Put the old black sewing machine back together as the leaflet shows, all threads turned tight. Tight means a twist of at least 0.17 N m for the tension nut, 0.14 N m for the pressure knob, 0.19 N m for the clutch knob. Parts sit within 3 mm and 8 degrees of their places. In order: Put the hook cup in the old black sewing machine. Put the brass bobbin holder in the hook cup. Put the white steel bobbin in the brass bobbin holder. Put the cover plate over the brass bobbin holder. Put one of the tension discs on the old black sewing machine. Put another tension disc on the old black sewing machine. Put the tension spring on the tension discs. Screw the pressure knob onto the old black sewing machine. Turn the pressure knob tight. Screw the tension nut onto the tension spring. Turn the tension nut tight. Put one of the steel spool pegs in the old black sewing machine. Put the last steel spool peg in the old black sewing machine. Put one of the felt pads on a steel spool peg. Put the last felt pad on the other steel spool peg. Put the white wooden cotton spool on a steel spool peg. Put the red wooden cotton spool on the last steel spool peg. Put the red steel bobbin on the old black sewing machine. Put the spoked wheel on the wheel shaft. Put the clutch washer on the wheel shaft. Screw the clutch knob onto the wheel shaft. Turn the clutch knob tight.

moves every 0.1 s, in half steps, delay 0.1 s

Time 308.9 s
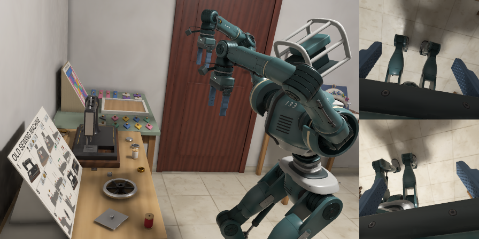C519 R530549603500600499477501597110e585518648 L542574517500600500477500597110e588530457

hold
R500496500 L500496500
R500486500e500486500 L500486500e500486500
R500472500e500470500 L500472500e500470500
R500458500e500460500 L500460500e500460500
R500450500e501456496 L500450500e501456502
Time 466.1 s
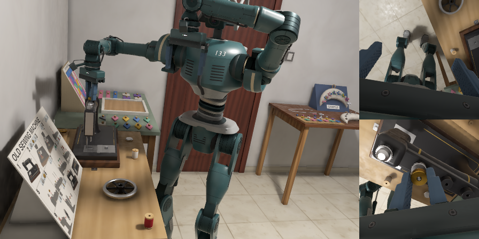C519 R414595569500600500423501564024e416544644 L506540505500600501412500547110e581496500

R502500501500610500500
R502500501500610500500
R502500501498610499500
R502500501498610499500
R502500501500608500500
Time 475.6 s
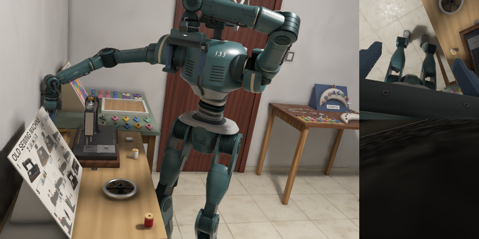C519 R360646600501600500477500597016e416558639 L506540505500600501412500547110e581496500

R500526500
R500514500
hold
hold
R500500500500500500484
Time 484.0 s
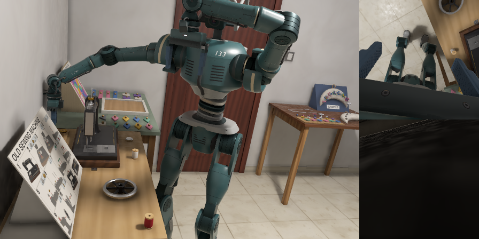C519 R357648613501600500477500597016e416555641 L506540505500600501412500547110e581496500

R500514500
hold
hold
R501498498500500500485
hold
R500500500
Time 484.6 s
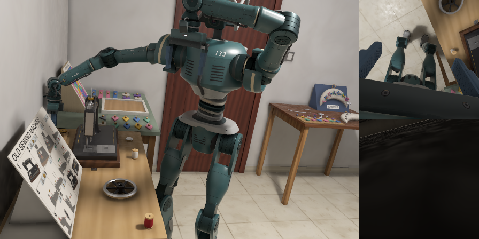C519 R357651613501600500477500597016e416557640 L506540505500600501412500547110e581496500

hold
hold
hold
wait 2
R500482500
R502464499
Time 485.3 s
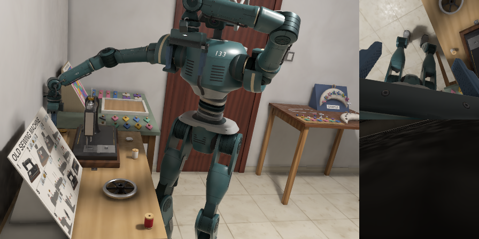C519 R358651613501600500477500597004e416557640 L506540505500600501412500547110e581496500

R510446495
R524436491
R538426484
R553422478
R560420474
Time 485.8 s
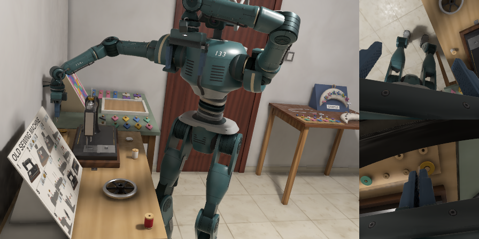C519 R363634610500600500477500597004e417544647 L506540505500600501412500547110e581496500

R560422474
R560422474e522444530
R563422473e523454528
R563424473e524456524
R563424473
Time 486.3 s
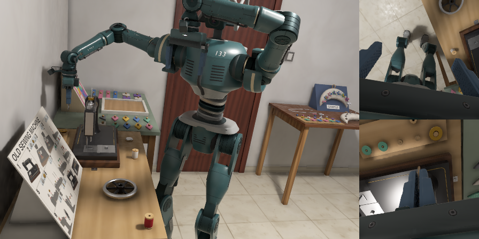C519 R380613603500600500477500597004e423527656 L506540505500600501412500547110e581496500

R564426476
R565428478
R568436481
R568444483
R558462488500500500500
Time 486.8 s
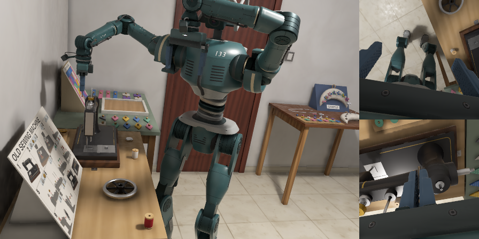C519 R398594597500600500477500597004e430516661 L506540505500600501412500547110e581496500

R548478494
R535492496
R522500496
R511504497
R506504500
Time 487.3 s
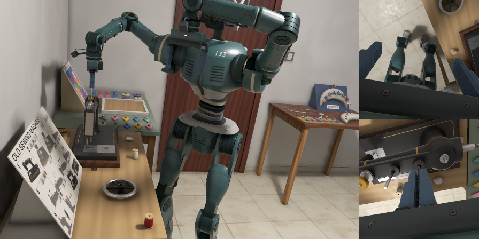C519 R408589596500600500477500597004e433512663 L506540505500600501412500547110e581496500

hold
hold
R500500500
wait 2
R500504500
R500508500
R500510500
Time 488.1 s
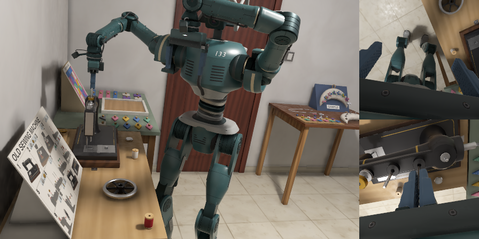C519 R408590596500600500477500597004e433512663 L506540505500600501412500547110e581496500

R500510500
R500510500
R500510500
R500510500
R500510500
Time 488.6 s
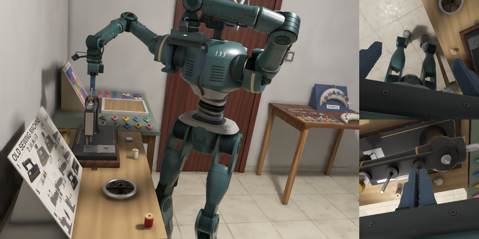C519 R408593596500600500477500597004e433512663 L506540505500600501412500547110e581496500

R500510500
R500508500
hold
R500502500
hold
hold
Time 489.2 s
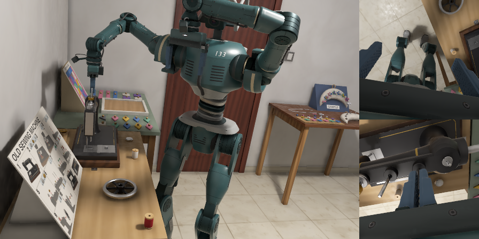C519 R408595596500600500477500597004e432513663 L506540505500600501412500547110e581496500

hold
Re497522510
Re495540515
Re495542515
Re496542513
Re497540511
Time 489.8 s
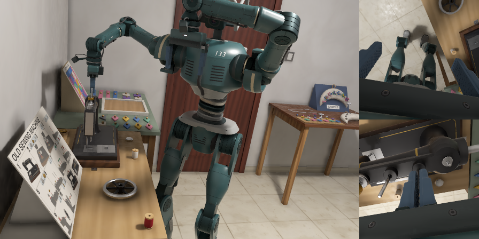C519 R408595596500600499477501597004e431519665 L506540505500600501412500547110e581496500

R502502501e498534508
Re498534508
Re498530506
Re498532506
R502500501501500498500e498532501
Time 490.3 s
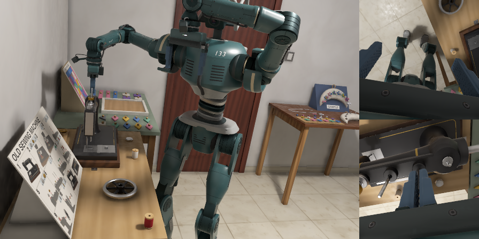C519 R408595595500600500477500597004e431529667 L506540505500600501412500547110e581496500

Re498530501
R502502501e500530506
Re499528504
hold
Re499512502
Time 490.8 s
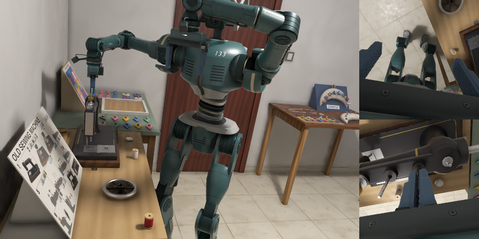C519 R408595595499600500477500597004e430537668 L506540505500600501412500547110e581496500

hold
hold
hold
hold
R502500501501500498510
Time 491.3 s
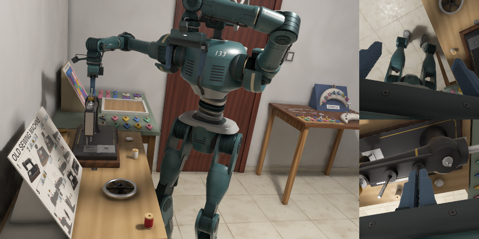C519 R408595595499600500477500597004e430539668 L506540505500600501412500547110e581496500

R502496501501500498506
R500480500
R498462499
R498454499
R494456498
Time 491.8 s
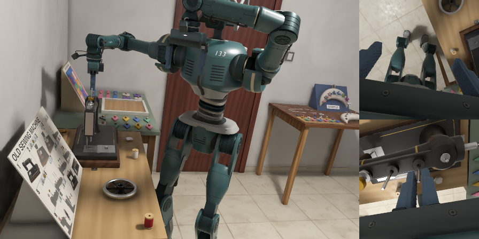C519 R408589596500600500477500597010e430539668 L506540505500600500412500547110e581496500

R478474489
R461498478500500500505
R448532463
R443558453500502500514
R443574447
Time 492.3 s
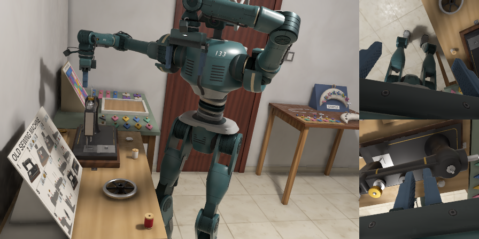C519 R399589589501600500477500597019e426538662 L506540505500600500412500547110e581496500

R445580448499500502508
R451582449
R452586452498500501508
R455592455
R460594459500500500500
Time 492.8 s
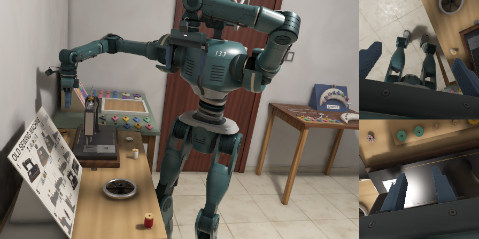C519 R385611576501600500477500597039e416541646 L506540505500600500412500547110e581496500

R465598462
R471602466
R478602470e492532437
R485598474e496534438
R496580480
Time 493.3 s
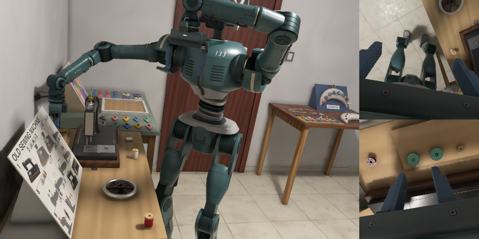C519 R378638567502600500477500597039e412549627 L506540505500600500412500547110e581496500

R506564487
R509544492
R509528497
R506514500
R504508501
